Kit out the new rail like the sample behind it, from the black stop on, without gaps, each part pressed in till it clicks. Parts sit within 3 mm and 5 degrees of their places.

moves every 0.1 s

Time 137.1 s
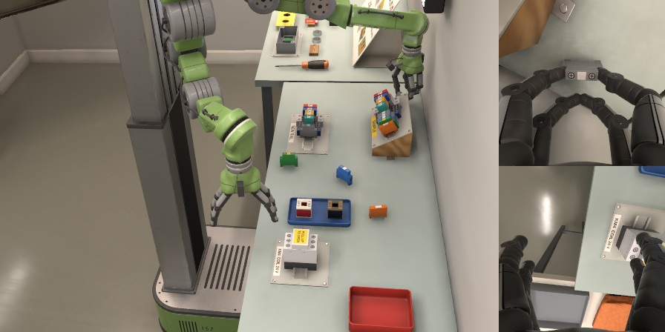C538 R481753525500600500600500504126t518426647i518574647m482574647r482426647e455711595 L614777694500600500460500591036t519524646i518472647m482494645r482503645e540692698

Lm500539471r500462470
Lt500469485
Re500499499 L498498500m500538472e499504500
L497493500500501500500
L494486499500504500500
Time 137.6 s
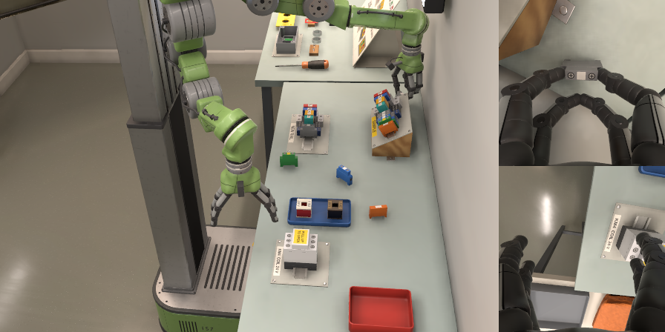C538 R481753525500600500600500504126t518426647i518574647m482574647r482426647e455711595 L614776694500600500461500592036t519524646i518472647m482494645r482503645e539694698

L484473496500510500500
L472464491500517500500e468514497
L459458485500526500500
L448458480500533500500
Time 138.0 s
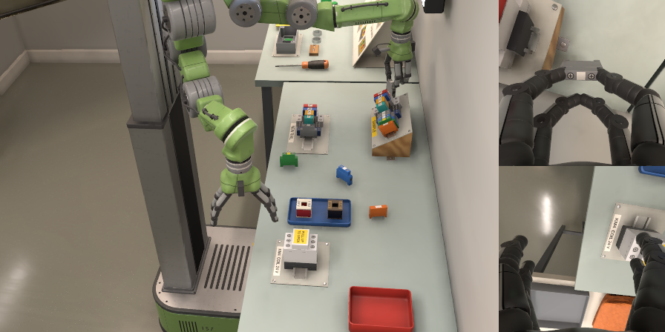C538 R481753525500600500600500504126t518426647i518574647m482574647r482426647e455710595 L601761690501600500489500599031t519522646i518475646m482494645r482503645e526699697

L440465475499538501500
L437473471499542501500
L436485467500544502500i500543478m500539472
L435495464500545502500
